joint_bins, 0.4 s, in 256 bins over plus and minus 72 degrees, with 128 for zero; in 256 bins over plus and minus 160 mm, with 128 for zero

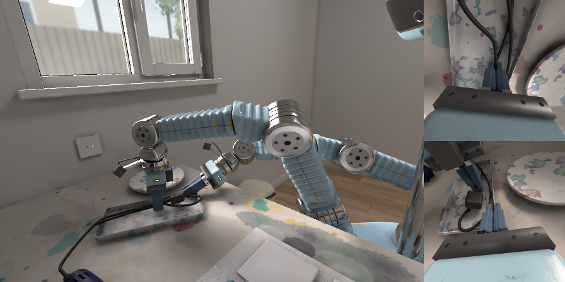R joints -81 78 5 36 33 31 133, 82 612 22, -26 85 -45, 95 30 0, 6. L joints -3 -21 -75 81 -24 78 -148, 16 689 21, 6 9 -99, 94 32 9, 6. Torso joints 254. Camera -481 493 348, 96 5 -28, 3 -100 -7

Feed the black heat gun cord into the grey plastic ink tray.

128 128 128 128 128 128 128 18 129 127 130 129 126 125 125 13 128
